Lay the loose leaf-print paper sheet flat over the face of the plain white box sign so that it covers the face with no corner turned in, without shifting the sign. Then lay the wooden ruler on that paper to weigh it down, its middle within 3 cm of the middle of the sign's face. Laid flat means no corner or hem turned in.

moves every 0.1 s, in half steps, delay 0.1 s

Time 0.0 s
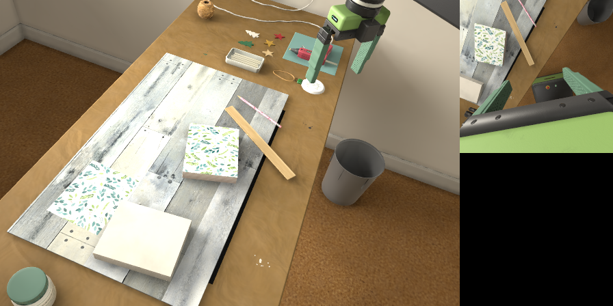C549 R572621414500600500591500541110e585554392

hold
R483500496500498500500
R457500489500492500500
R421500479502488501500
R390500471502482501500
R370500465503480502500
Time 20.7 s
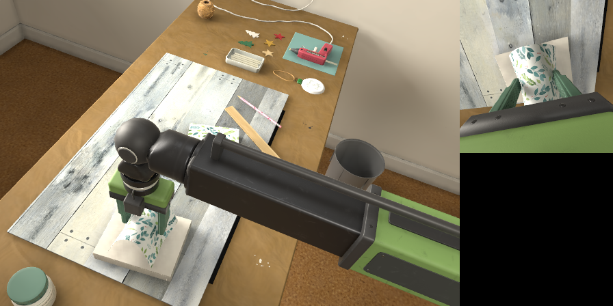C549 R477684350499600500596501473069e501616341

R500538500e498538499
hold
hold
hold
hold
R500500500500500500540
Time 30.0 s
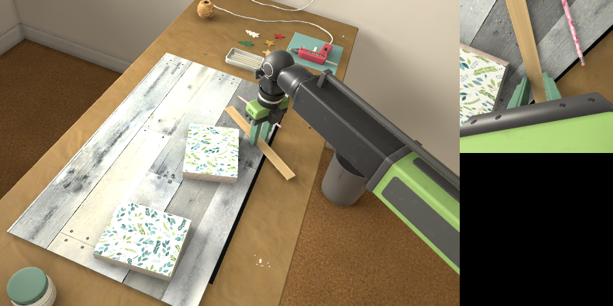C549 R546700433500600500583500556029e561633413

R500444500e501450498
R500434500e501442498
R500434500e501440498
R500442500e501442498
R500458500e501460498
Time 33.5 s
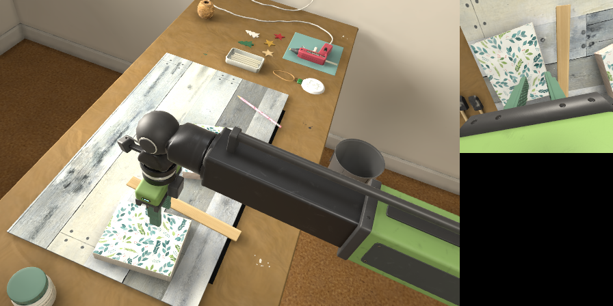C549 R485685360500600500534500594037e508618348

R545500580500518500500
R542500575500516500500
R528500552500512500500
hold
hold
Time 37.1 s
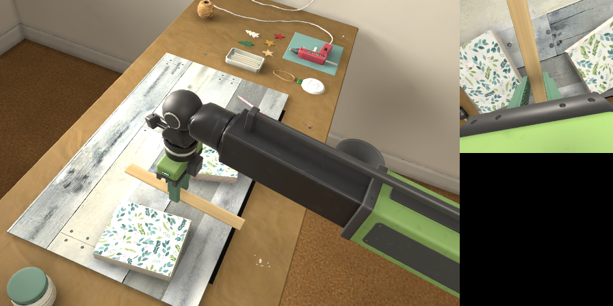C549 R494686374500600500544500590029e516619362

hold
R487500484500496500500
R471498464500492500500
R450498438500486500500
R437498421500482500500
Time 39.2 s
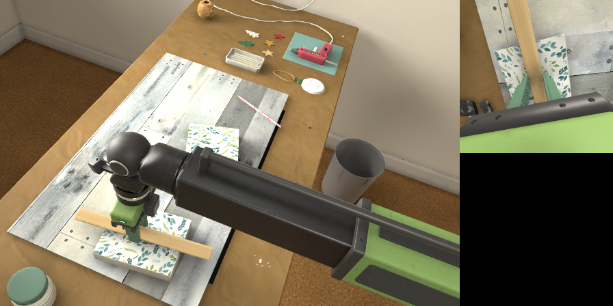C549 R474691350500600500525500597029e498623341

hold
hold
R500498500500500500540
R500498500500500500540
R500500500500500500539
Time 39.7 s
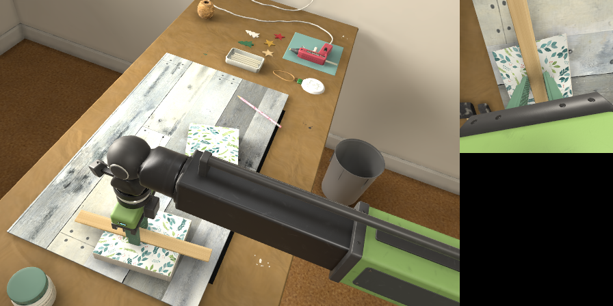C549 R474693350500600500525500597046e498626341

hold
hold
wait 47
R500498500
R500490500e499490502
R500474500e499474502
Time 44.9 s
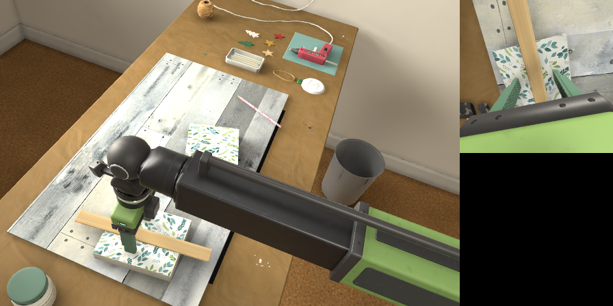C549 R474693350500600500525500597070e498626341

R500454500e499458502
R500438500e499446502
R500426500e499440502
R500426500e499440502
R500426500e499440502
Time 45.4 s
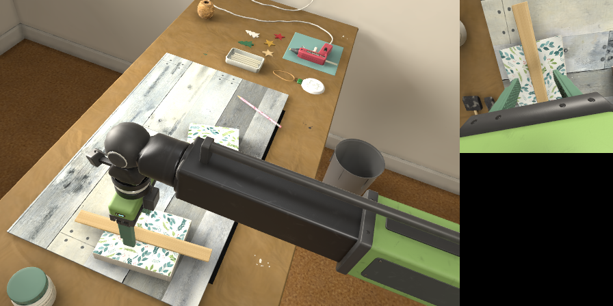C549 R474684350500600500525500597070e498618341

R500426500e499440502
R500426500e499440502
R500432500e499440502
R500446500e499446502
R499464502
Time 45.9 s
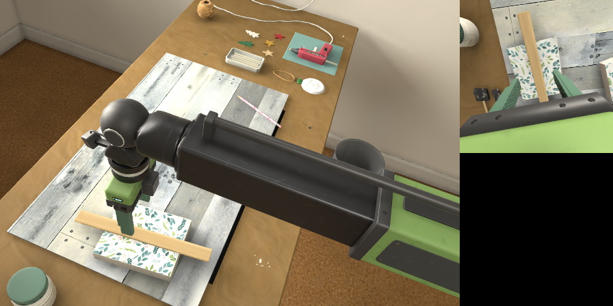C549 R474670350500600500525500597070e498603341

hold
hold
R502500501
hold
hold
R500500500
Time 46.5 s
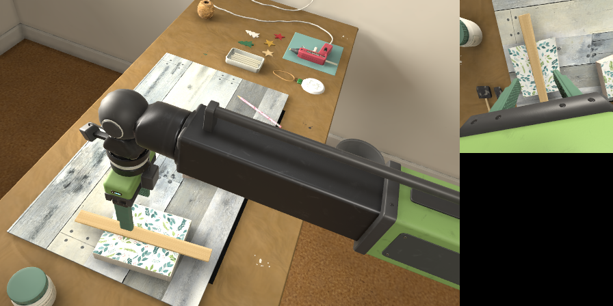C549 R474668350500600500525500597070e498601341

hold
hold
hold
hold
hold
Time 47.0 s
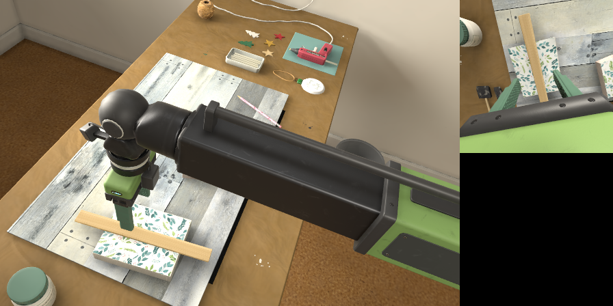C549 R474668350500600500525500597070e498601341

hold
hold
hold
hold
hold
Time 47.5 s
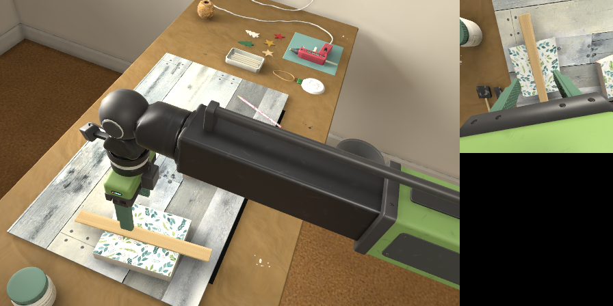C549 R474668350500600500525500597070e498601341

done
